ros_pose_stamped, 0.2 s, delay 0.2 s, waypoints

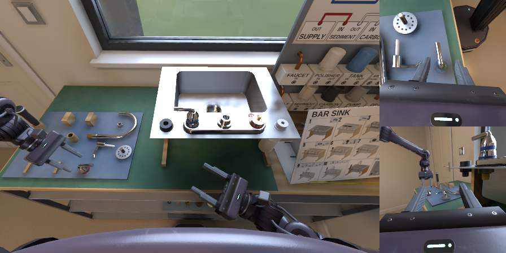R 290 -32 184, 46 87 19, 88 -47 0, 66. L 383 430 86, -16 -56 -81, -97 26 1, 49. Base. Head 0 53. Camera 127 1 647, 60 0 -80, 0 -100 0
right_pose: {position: {x: 0.2896, y: -0.0323, z: 0.1841}, orientation: {x: -0.545, y: -0.327, z: -0.663, w: 0.396}}
right_gripper: {position: 0.0659}
left_pose: {position: {x: 0.3835, y: 0.4304, z: 0.0863}, orientation: {x: 0.579, y: -0.755, z: 0.184, w: 0.246}}
left_gripper: {position: 0.0490}
base: {forward: 0.0000, left: 0.0000, turn_left: 0.000}
head: {pan: 0.001, tilt: 0.925}

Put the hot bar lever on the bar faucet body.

right_pose: {position: {x: 0.2897, y: -0.0327, z: 0.1841}, orientation: {x: -0.542, y: -0.325, z: -0.665, w: 0.397}}
left_pose: {position: {x: 0.3848, y: 0.4302, z: 0.0627}, orientation: {x: 0.580, y: -0.755, z: 0.185, w: 0.246}}
base: {forward: -0.0004, left: -0.0004, turn_left: 0.000}
head: {pan: 0.004, tilt: 0.914}
